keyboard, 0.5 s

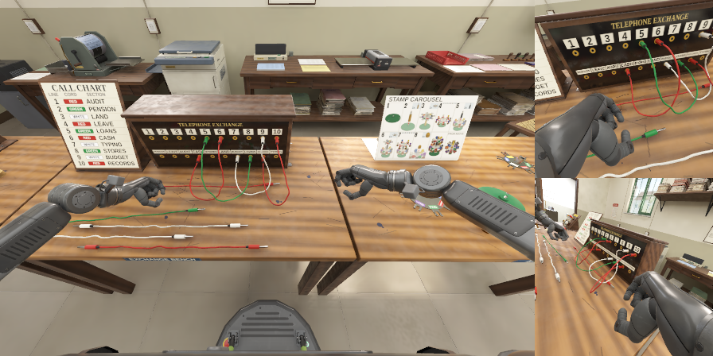R 238 458 369, -53 85 2, -54 -35 77, 7, tips 17 31 107, 18 63 108, 7 43 74, -10 40 66, -21 39 59. L -365 506 373, 50 86 6, 13 0 -99, 7, tips 18 -31 106, 18 -63 108, 6 -43 74, -10 -40 66, -22 -39 59. Base. Head 0 46. Camera 610, 0 73 68, 100 0 0

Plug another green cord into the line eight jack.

R> a2 r1 L> a2 f1 B 0 -19 0.0
